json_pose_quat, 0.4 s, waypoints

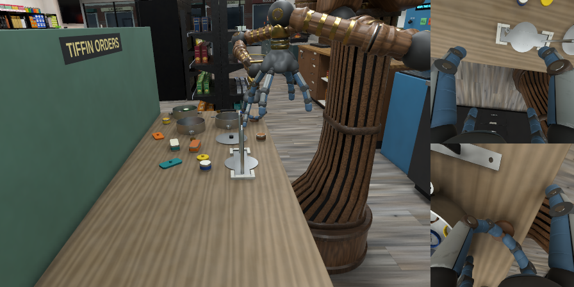R 393 -100 18, 0 0 -100, -86 51 0, 7, tips 0 -13 162, 123 0 174, 1 13 162, -125 0 173. L 377 539 278, 0 0 -100, 79 -61 0, 195, tips 0 110 179, 110 0 179, 0 -110 179, -110 0 179. Base. Camera 564 1531 537, 4 -93 -38, -100 -2 -5
{"right": {"position": [0.393, -0.100, 0.018], "rotation": [0.001, -0.496, 0.868, 0.001], "gripper": 0.007, "thumb": [0.000, -0.013, 0.162], "index": [0.123, 0.000, 0.174], "middle": [0.001, 0.013, 0.162], "ring": [-0.125, 0.000, 0.173]}, "left": {"position": [0.377, 0.539, 0.278], "rotation": [0.000, 0.896, 0.443, -0.001], "gripper": 0.195, "thumb": [0.000, 0.110, 0.179], "index": [0.110, 0.000, 0.179], "middle": [0.000, -0.110, 0.179], "ring": [-0.110, 0.000, 0.179]}, "base": [0.000, 0.000, 0.000]}

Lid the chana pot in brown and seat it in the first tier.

{"right": {"position": [0.393, -0.070, 0.070], "rotation": [0.001, -0.471, 0.882, 0.001], "gripper": 0.000, "thumb": [0.000, -0.007, 0.157], "index": [0.115, 0.000, 0.177], "middle": [0.000, 0.004, 0.155], "ring": [-0.116, 0.000, 0.177]}}
